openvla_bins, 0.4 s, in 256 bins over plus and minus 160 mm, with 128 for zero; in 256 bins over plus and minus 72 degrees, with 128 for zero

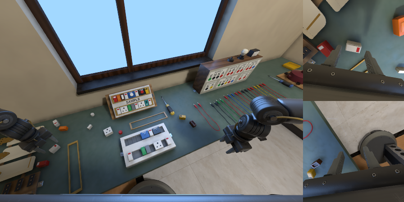R 386 234 576, 0 67 74, 11 74 -67, 50. L -587 258 637, 0 67 75, 51 -64 57, 60. Base. Head 0 48. Camera 706, 0 -67 -74

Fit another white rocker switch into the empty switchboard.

128 128 128 128 128 128 115 129 132 131 128 128 128 139 128 128 128 128 128
